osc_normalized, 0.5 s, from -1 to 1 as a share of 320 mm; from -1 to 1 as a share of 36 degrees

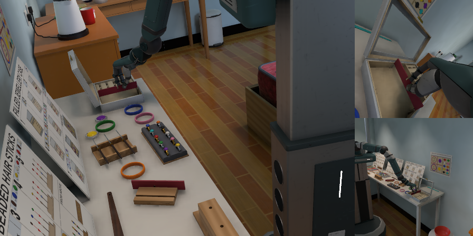R 519 517 58, 16 20 -97, 68 69 26, 0, tips 16 38 124, 21 59 125, 3 45 126. Base. Camera -865 408 615, 88 -5 -47, -13 -98 -14

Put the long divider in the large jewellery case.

[0.000, 0.004, -0.014, 0.000, 0.000, 0.000, 1.00, 0.000, 0.000, 0.000, 0.000, 0.000, 0.000, 0.000, 0.000, 0.000, 0.000, 0.000, 0.000]
